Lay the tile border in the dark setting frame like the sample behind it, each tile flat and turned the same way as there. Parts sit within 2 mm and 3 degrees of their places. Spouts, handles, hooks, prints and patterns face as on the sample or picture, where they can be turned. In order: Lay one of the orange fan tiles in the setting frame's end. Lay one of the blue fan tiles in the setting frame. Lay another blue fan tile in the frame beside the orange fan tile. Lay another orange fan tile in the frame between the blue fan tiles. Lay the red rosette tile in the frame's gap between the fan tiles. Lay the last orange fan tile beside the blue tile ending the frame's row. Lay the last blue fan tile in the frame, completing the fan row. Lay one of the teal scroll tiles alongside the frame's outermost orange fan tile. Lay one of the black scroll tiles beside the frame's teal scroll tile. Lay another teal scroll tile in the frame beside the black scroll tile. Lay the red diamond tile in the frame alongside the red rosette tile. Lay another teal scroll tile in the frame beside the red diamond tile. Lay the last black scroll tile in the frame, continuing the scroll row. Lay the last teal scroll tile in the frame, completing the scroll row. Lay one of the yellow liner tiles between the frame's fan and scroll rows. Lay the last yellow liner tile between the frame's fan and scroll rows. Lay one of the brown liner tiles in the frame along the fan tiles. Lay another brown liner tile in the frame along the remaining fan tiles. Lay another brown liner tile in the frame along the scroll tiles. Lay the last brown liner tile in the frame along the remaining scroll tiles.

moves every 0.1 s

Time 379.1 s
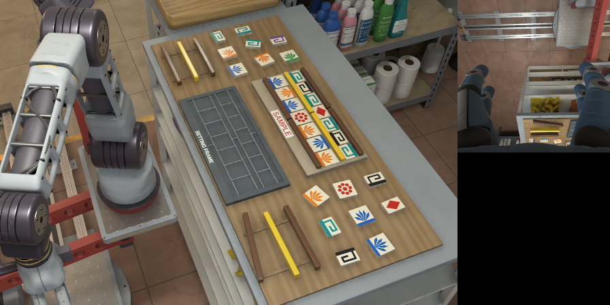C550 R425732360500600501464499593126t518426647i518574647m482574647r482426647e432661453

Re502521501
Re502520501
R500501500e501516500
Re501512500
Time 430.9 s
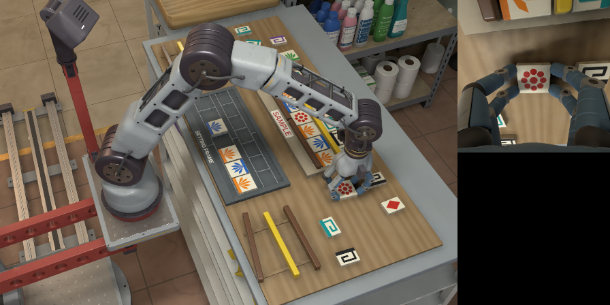C550 R578785458499600500596501528045t518469647i518531646m482531646r482469646e493686470

R499491500t500509498
R497482502
R493476504
R481478510
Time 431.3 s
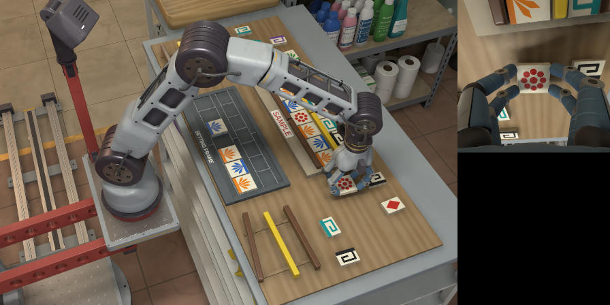C550 R577779459499600500596501528045t518469647i518531646m482530646r482469646e490684470

R468486516500499500500
R454493523500498500500
R446497527500498500500
R441499529500498500500
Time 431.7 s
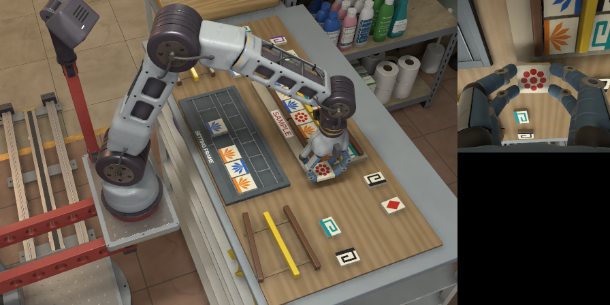C550 R560775467500600500595500530045t518469647i518531646m482530646r482469646e474676474

R441500529
R441500529500498501500
R441500530
R441499530501498501500
